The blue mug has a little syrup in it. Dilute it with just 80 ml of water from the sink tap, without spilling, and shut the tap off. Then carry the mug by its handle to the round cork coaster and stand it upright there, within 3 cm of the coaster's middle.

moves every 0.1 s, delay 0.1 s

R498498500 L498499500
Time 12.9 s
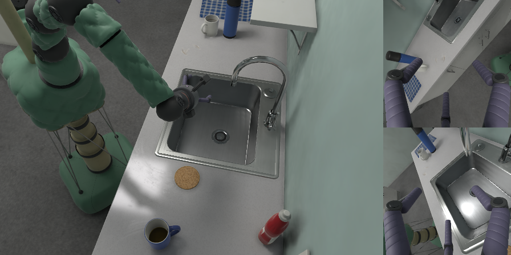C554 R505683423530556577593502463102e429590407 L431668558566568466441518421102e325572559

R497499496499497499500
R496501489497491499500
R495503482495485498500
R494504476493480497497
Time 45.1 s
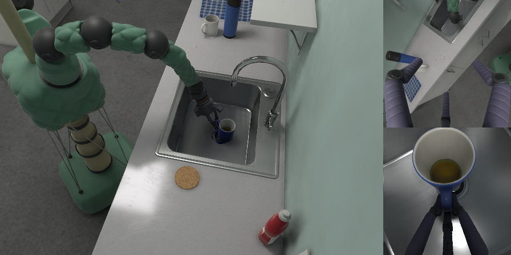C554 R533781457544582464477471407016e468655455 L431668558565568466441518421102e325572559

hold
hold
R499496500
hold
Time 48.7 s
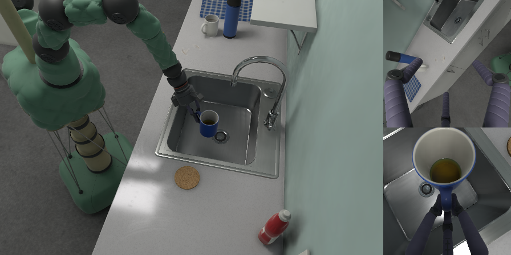C554 R507735433543582462472472408016e449606435 L431668558565568466441518421102e325572559

R473467441499508499500
R474474438499509500500
R476482436499510500500
R478492435499510500500
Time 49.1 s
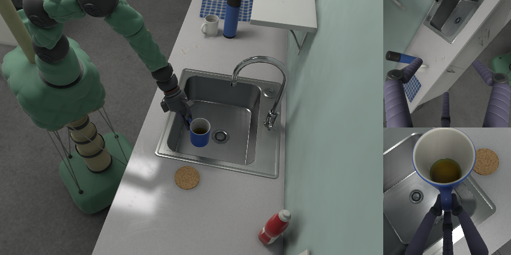C554 R498724414540582458464472411016e438596426 L431668558565568466441518421102e325572559

R480500436499509499500
R483508443499507499500
R485511453
R488512467
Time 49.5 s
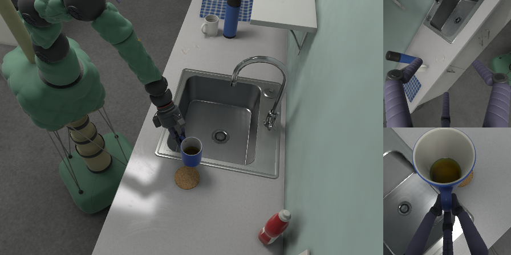C554 R492724393535582455455472415016e433595418 L431668558565568466441518421102e325572559

R491510477498501500500
R494505488
hold
R498498499
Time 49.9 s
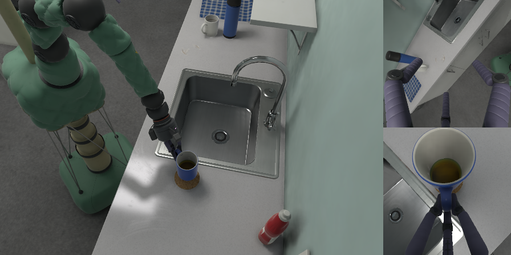C554 R489729383533582454454472416016e433599414 L431668558565568466441518421102e325572559

hold
hold
hold
hold
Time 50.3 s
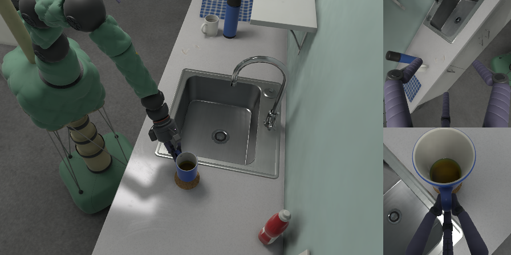C554 R489729383533582453453471416016e433599414 L431668558565568466441518421102e325572559

hold
hold
hold
hold
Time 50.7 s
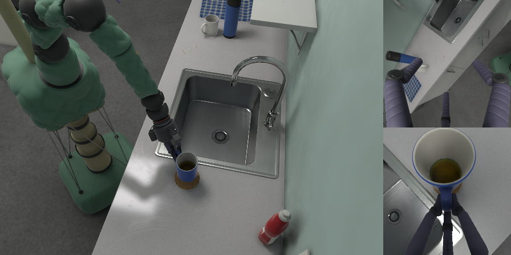C554 R489729383533582453453471416016e433599414 L431668558565568466441518421102e325572559

hold
hold
hold
hold
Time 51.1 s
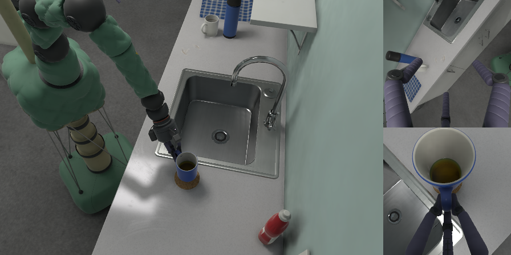C554 R489729383533582453453471416016e433599414 L431668558565568466441518421102e325572559

hold
R499503499
R499509498
R498514497
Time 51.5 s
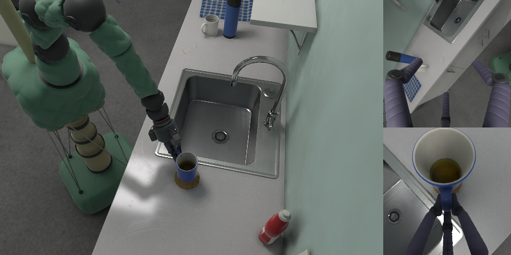C554 R489729383533582453453471416016e433599414 L431668558565568466441518421102e325572559

R498514497
R499511498
R499507499
R499503500
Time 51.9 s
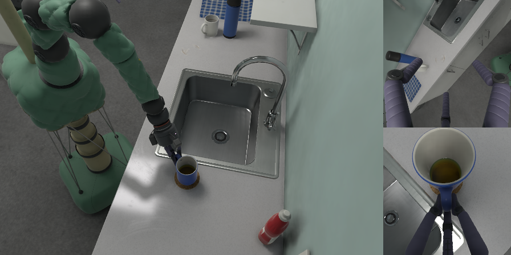C554 R489735381533582453453471416016e436604412 L431668558565568466441518421102e325572559

hold
hold
hold
R498498500500500500533
